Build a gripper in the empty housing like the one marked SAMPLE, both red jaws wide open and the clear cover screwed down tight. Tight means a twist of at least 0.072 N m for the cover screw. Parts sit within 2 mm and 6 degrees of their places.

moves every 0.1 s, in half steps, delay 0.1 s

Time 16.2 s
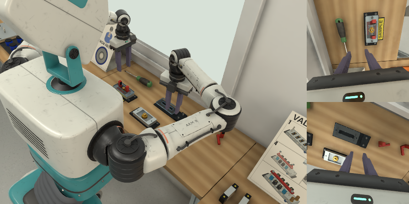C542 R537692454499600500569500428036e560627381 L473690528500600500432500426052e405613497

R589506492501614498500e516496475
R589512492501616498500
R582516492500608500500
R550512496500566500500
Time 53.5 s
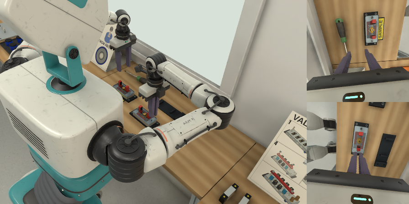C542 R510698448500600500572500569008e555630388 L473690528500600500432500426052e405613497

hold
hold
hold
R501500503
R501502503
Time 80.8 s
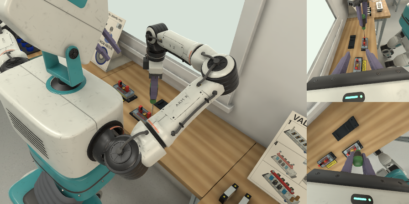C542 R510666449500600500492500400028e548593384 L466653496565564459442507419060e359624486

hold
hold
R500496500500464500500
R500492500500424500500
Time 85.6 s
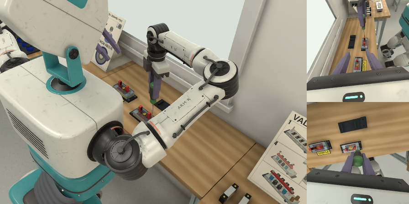C542 R510667449500600500520500402028e550596385 L466653496565564459442507419060e359624486

R500504500498568499500
R500504500500526500500
hold
hold
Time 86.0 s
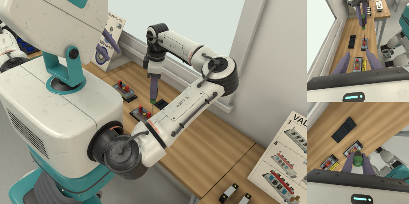C542 R510667449500600500489500401028e549594385 L466653496565564459442507419060e359624486

R500496500500464500500
R500492500500424500500
R500492500500400500500
R500496500500388500500
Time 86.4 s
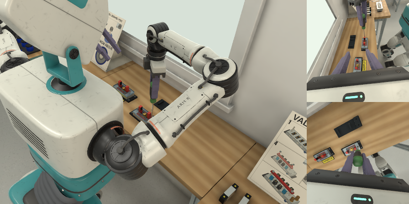C542 R510666449500600500536500407028e550597385 L466653496565564459442507419060e359624486

R500498500500382500500
R500500500500382500500e505516503
R500500500500382500500
R500498500500382500500
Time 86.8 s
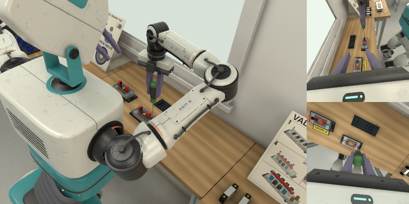C542 R510665449500600500595500469028e551601386 L466653496565564459442507419060e359624486

R500500500500382500500
R500500500500382500500
R500500500499380502500
R500500500499380502500
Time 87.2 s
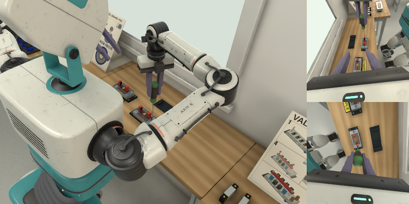C542 R510665449500600500584500555028e552606387 L466653496565564459442507419060e359624486

R500500500500382500500e504514502
R499500502500382500500
R500500500500382500500
R500500500500382500500
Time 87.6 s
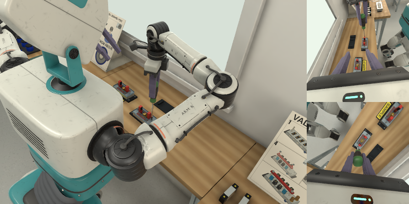C542 R510665449500600500510500600028e553609388 L466653496565564459442507419060e359624486

R500500500500380500500
R498500499500380500500
R500500500500382500500e497506505
R500500500498382499500
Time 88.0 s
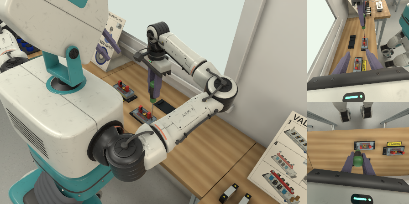C542 R510665449500600500429500570028e553612389 L466653496565564459442507419060e359624486

R500498500500380500500
R498500499500388500500e499486497
R500506500500432500500
R500510500500484500500
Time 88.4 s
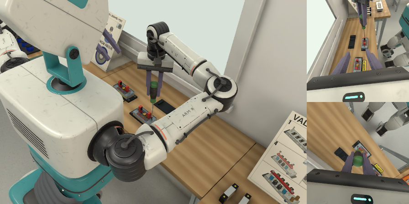C542 R510666449500600500400500503028e553611389 L466653496565564459442507419060e359624486

R500510500500544500500
R500506500500592500500
R500504500500612500500
R500504500500616500500e497482496
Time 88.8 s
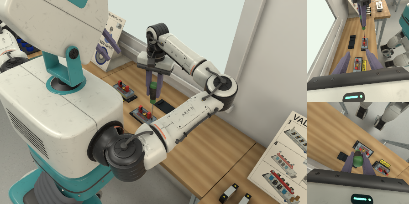C542 R510667449500600500416500555028e553610388 L466653496565564459442507419060e359624486

R500504500500618500500
R500504500500618500500
R500504500500618500500
R500504500500618500500
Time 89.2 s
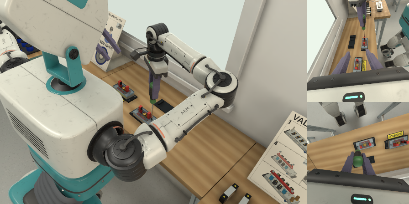C542 R510667449500600500488500599028e552607388 L466653496565564459442507419060e359624486

R500504500500618500500
R500504500500618500500e500482491
R501504498500618500500
R501504498500618500500
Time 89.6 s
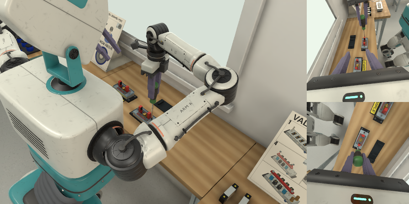C542 R510667449500600500568500573028e552603387 L466653496565564459442507419060e359624486

R500504500500618500500
R500504500500618500500
R500504500500618500500
R500504500500618500500
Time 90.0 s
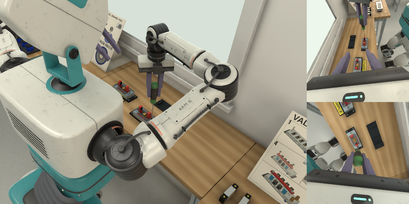C542 R510667449500600500600500494028e551599386 L466653496565564459442507419060e359624486

R500504500500618500500
R500504500500618500500
R500504500500616500500
R500504500500616500500
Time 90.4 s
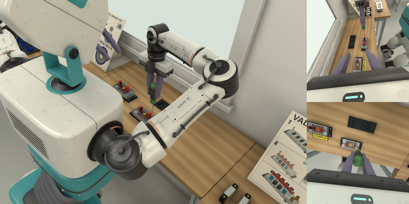C542 R510667449500600500560500420028e549595385 L466653496565564459442507419060e359624486

R498504499500618500500
R497504501498610499500
R499504502498570499500
R500504500500526500500
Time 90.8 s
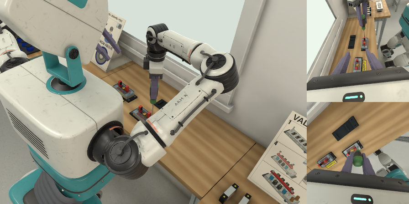C542 R510667449500600500492500400028e547591384 L466653496565564459442507419060e359624486

hold
hold
R500496500500464500500
R500492500500426500500
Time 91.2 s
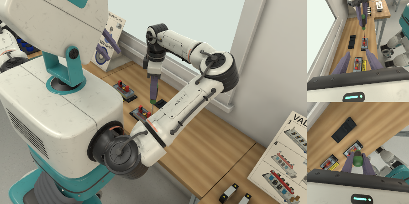C542 R510667449500600500501500400028e548591384 L466653496565564459442507419060e359624486

R502492501500400500500e508514502
R502496501500388500500
R500498500500382500500
R500500500500382500500
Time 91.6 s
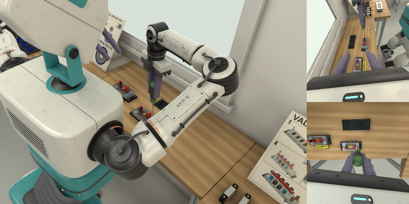C542 R510666449500600500573500431028e550596385 L466653496565564459442507419060e359624486

R500500500500382500500
R500500500500382500500
R499500502500382500500
R500500500500382500500
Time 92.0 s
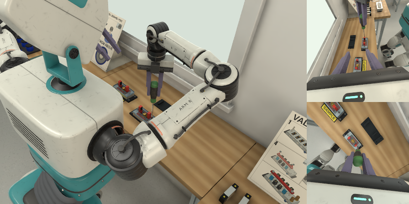C542 R510666449500600500599500513028e551601386 L466653496565564459442507419060e359624486

R500500500499382502500e503516504
R500500500499380502500
R499500502500380500500
R500500500501382498500
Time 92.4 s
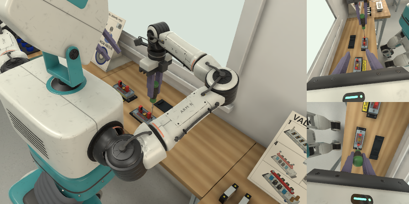C542 R510666449500600500552500586028e552605387 L466653496565564459442507419060e359624486

R498500499500382500500
R500500500500382500500
R500500500500382500500e500510504
R500498500498380499500
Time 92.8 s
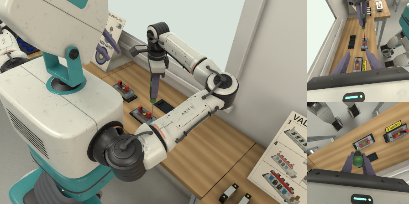C542 R510666449500600500466500594028e553609388 L466653496565564459442507419060e359624486

R500498500498380499500
R500500500500382500500
R498500499500382500500
R500502500500390500500
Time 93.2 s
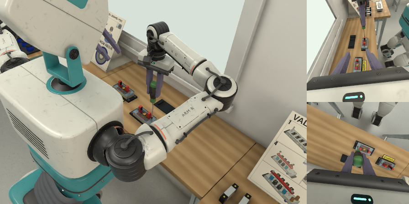C542 R510665449500600500405500532028e553612389 L466653496565564459442507419060e359624486

R500506500500430500500
R500510500500482500500
R500508500500542500500
R500504500500586500500e500484496
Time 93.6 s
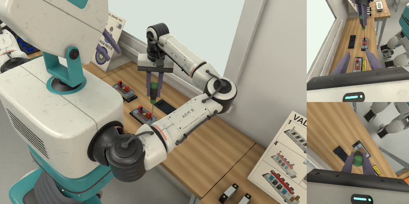C542 R510667449500600500401500516028e553614389 L466653496565564459442507419060e359624486

R500504500500606500500
R500504500500610500500
R500504500500610500500
R500504500500610500500
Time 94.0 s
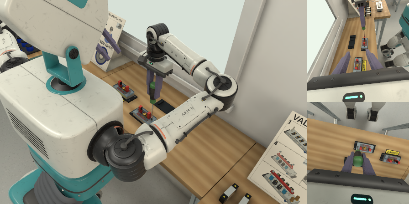C542 R510667449500600500443500582028e553610388 L466653496565564459442507419060e359624486

R500504500500610500500
R500504500500612500500
R500504500500612500500
R500504500500610500500
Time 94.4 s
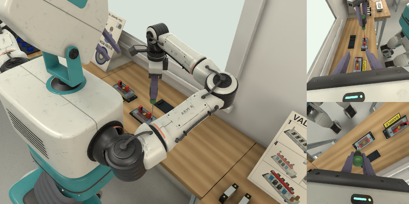C542 R510667449500600500523500597028e552608388 L466653496565564459442507419060e359624486

R500504500500610500500e499482493
R500504500500610500500
R500504500500610500500
R500504500500610500500
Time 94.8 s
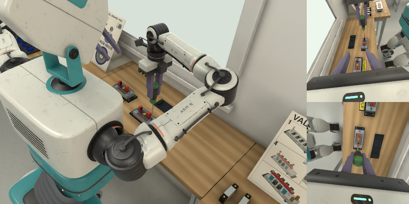C542 R510667449500600500587500550028e552604387 L466653496565564459442507419060e359624486

R500504500500610500500
R500504500501604498500
R500504500501566498500
hold
